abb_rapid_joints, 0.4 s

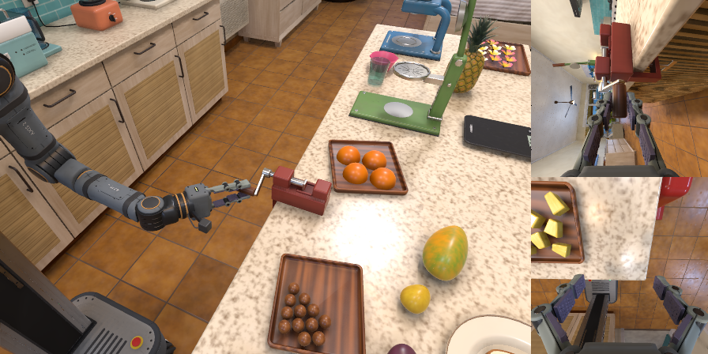R joints 54 0 58 0 -112 0, 640 -218 105, 0 0 -100, 0 -100 0, 106. L joints -16 10 105 -73 -52 3, 486 430 37, 64 76 -11, 1 -15 -99, 24. Torso joints 777. Camera 782 -64 651, -30 65 -70, 91 41 -1
T_ROB_R: MoveAbsJ [54.2,0.0,58.2,-0.1,-112.3,0.0], vmax, fine, tool0;
T_ROB_R: g_MoveTo 105.9;
T_ROB_L: MoveAbsJ [-16.2,10.0,105.1,-73.1,-52.4,2.7], vmax, fine, tool0;
T_ROB_L: g_MoveTo 23.6;
Set_torso [777.3];

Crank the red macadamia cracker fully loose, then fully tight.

T_ROB_R: MoveAbsJ [54.1,-0.1,58.5,-0.1,-112.5,0.0], vmax, fine, tool0;
T_ROB_L: MoveAbsJ [-16.2,26.2,97.0,-62.8,-52.3,13.1], vmax, fine, tool0;
T_ROB_L: g_MoveTo 19.5;
